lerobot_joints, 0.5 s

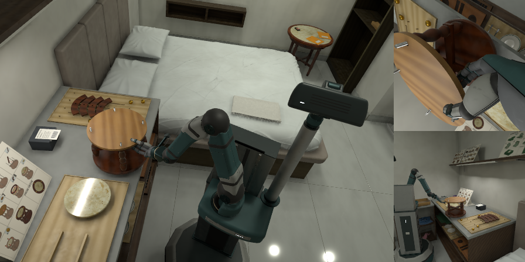R joints 96 16 141 -40 165, -2 -526 1006, 5 -99 16, -22 -17 -96, 46, tips 15 17 124, 24 77 125, 7 77 125. Torso joints 592. Base. Camera 744 46 2048, -67 -23 -71, -42 90 11
{"j1.pos": 96.1, "j2.pos": 16.0, "j3.pos": 140.5, "j4.pos": -39.8, "j5.pos": 165.1, "grip.pos": 48, "thumb_x.pos": 15.0, "thumb_y.pos": 16.5, "thumb_z.pos": 124.3, "index_x.pos": 23.9, "index_y.pos": 77.2, "index_z.pos": 125.1, "middle_x.pos": 6.7, "middle_y.pos": 77.4, "middle_z.pos": 125.0, "t1.pos": 591.5, "forward.pos": 0.0, "left.pos": 0.0, "turn_left.pos": 0.0}

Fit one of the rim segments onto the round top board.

{"j1.pos": 94.6, "j2.pos": -2.3, "j3.pos": 139.9, "j4.pos": -5.3, "j5.pos": 165.1, "grip.pos": 48, "thumb_x.pos": 15.2, "thumb_y.pos": 16.3, "thumb_z.pos": 124.3, "index_x.pos": 23.9, "index_y.pos": 77.1, "index_z.pos": 125.1, "middle_x.pos": 6.7, "middle_y.pos": 77.4, "middle_z.pos": 125.0, "t1.pos": 591.5, "forward.pos": 0.0, "left.pos": 0.0, "turn_left.pos": 0.0}
